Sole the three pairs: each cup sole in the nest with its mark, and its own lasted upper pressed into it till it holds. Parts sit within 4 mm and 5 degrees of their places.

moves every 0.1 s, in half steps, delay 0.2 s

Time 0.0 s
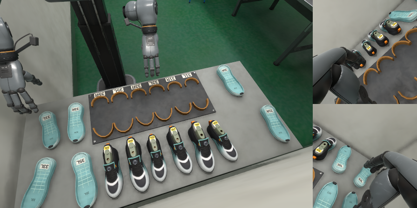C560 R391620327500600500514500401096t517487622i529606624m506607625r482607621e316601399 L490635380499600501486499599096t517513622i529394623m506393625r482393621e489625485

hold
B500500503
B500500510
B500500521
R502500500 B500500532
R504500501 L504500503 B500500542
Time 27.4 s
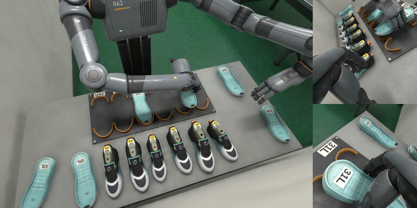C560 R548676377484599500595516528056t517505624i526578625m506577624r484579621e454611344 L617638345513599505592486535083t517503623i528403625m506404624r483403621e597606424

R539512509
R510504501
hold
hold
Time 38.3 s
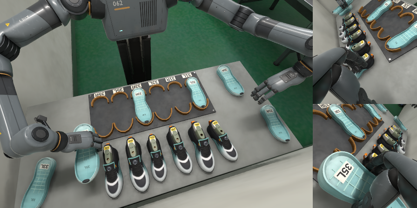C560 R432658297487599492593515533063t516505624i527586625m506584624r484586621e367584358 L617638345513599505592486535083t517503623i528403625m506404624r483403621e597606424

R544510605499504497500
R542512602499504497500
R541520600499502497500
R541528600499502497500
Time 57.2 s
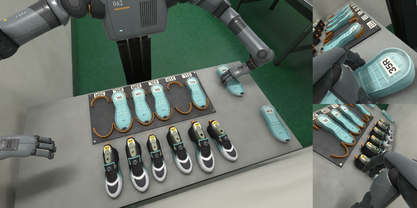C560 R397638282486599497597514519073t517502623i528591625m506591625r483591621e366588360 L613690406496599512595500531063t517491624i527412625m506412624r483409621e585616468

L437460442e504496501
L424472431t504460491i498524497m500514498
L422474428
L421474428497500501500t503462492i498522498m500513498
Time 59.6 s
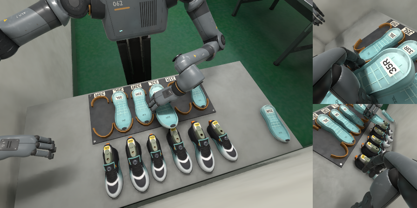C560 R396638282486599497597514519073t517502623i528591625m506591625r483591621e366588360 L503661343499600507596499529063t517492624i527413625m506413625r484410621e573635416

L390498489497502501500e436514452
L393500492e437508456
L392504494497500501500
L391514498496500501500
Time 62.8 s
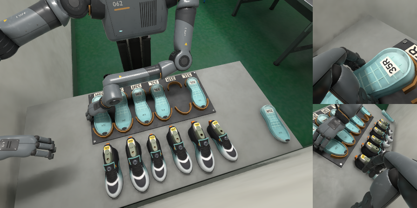C560 R396638282486599497597514519073t517502623i528591625m506591625r483591621e366588360 L426689345497599512597500524063t517493624i527413625m506413625r484410621e529634387

Lt500501500i500498500m500498500r500498500e504494495
L502496501t500501500i500498500m500498500r500497500
Lt500506500i501495500m500495500r499494500
Lt500507500i501494500m500494500
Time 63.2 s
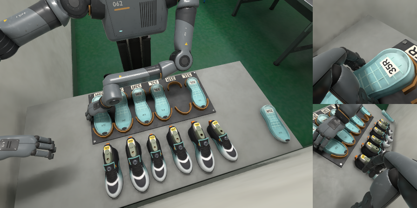C560 R396638282486599497597514519073t517502623i528591625m506591625r483591621e366588360 L426688346497599512597500524068t517495624i527411625m506411625r483409621e529633386

L500500500t500504500i500496500m500497500r500498500
L500496500t501500500i500501500m500501500r500502500
L500474500t500498500i500503500m500502500r500504500
L500448500m500501500
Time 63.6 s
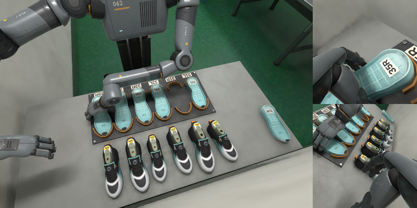C560 R396638282486599497597514519073t517502623i528591625m506591625r483591621e366588360 L426688346497599512597500524080t517501624i528405625m506406625r483404621e530633386

L500426500
L500412500
L500406500
L500406500
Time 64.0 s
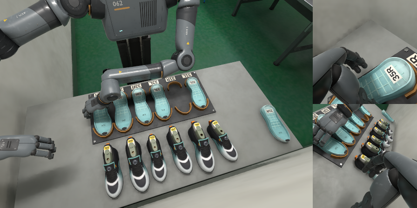C560 R396638282486599497597514519073t517502623i528591625m506591625r483591621e366588360 L426675345497599512597500524076t517500624i528407625m506407625r483407621e532630383

L500408500
L500408500
L499406502
L499406502e504448461
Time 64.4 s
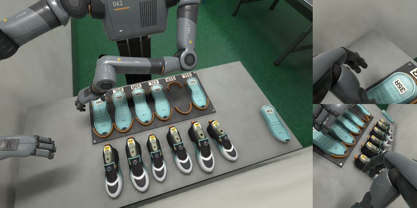C560 R396638282486599497597514519073t517502623i528591625m506591625r483591621e366588360 L426655345497599511597500525076t517500624i528408625m506407625r483407621e532625378

L499416502e512438458
L500432500e512438464
L500462500e509462480
L500486500e504486493
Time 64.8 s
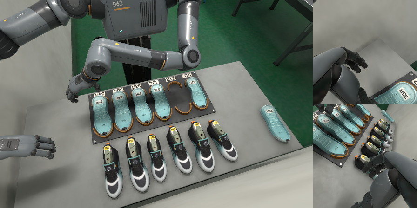C560 R396638282486599497597514519073t517502623i528591625m506591625r483591621e366588360 L426636346497599511597500525076t517500624i528408625m506407625r483407621e533613370

hold
hold
hold
L501500498499500502500
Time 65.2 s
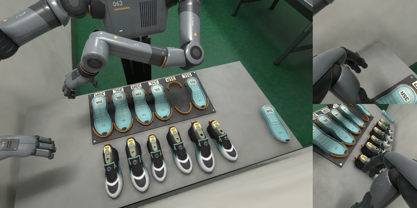C560 R396638282486599497597514519073t517502623i528591625m506591625r483591621e366588360 L426633345498599512597500525076t517500624i528408625m506407625r483407621e533611369

L501500492496500505500
L500498481493498508500
L499496470488498511500
L498494461482496515500
L498492453479496518500e520506504
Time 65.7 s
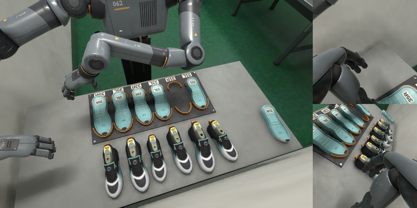C560 R396638282486599497597514519073t517502623i528591625m506591625r483591621e366588360 L426632343494599509597503525076t517500624i528408625m506407625r483407621e534612369

L501488446474496521500e523504506
L505484439467496523500e527510509
L510480436462498526500e529516514
L515474434456498526500e530516516
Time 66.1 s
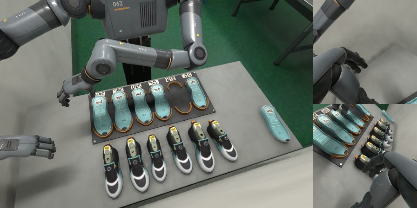C560 R396637282486599497597514519073t517502623i528591625m506591625r483591621e366588360 L425630332481598493594520526076t517500624i528408625m506407625r483407621e538613371

L521468435450498526500e534516518
L528466442446502524500e536518520
L534462448442504523500e538520525
L543460457438504522500e541522528
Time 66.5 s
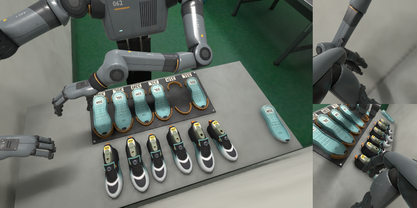C560 R396638282486599497597514519073t517502623i528591625m506591625r483591621e366588360 L428623315461582459587548513076t517500624i528408625m506407625r483407621e547617375

L557462468437504519500e546524534
L575466478437502517500e551528544
L602474485442500517500
L638492488455498515500e567534577
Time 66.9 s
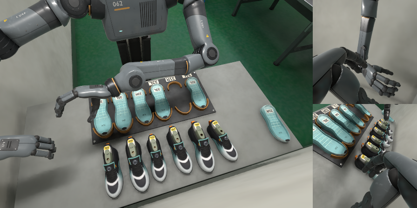C560 R396638282486599497597514519073t517502623i528591625m506591625r483591621e366588360 L438613305449549429578560485076t517500624i528408625m506407625r483407621e557622382

L673508491476494515500e572532595
L687520500498494512500e572522601
L679514512512496508500e563510596
L660508525520502504500e554500585
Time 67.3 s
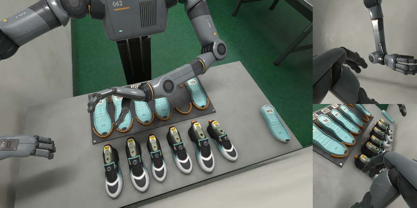C560 R396638282486599497597514519073t517502623i528591625m506591625r483591621e366588360 L470611303447523418572563471076t517500624i528408625m506407625r483407621e573628401

L637504537523508499500e545490574
L624504547528510492500e541482566
L612506556532510485500e539476561
L602512561538510481500e535472554
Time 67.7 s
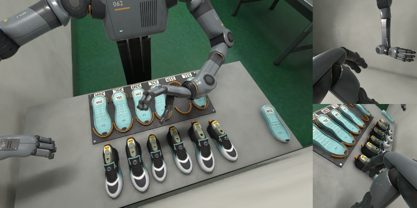C560 R396637282486599497597514519073t517502623i528591625m506591625r483591621e366588360 L503613310445533424571567478076t517500624i528408625m506407625r483407621e584626419

L599518564544508476500e532468550
L595522565547502473500e529466545
L597524563552494471500e527466545
L593522562552490471500e523466539
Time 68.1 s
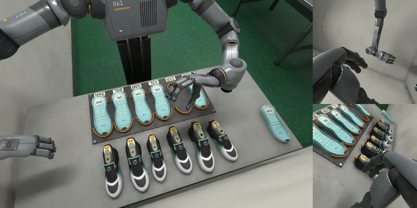C560 R397637282486599497597514519073t517502623i528591625m506591625r483591621e366588360 L523617322447557438578561489076t517500624i528408625m506407625r483407621e589621428

L590518559550484470500e520464534
L587516556547480471500e517466531
L580512551545478473500e515468526
L573506547542476474500e513466523
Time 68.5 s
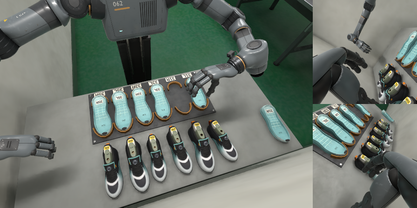C560 R396638282486599497597514519073t517502623i528591625m506591625r483591621e366588360 L544623336467586462590541515076t517500624i528408625m506407625r483407621e595614437

L564500542535474478500e510472522
L553498536529476482500e507478517
L543498529524480485500e506482508
L535496522517484487500e504484506
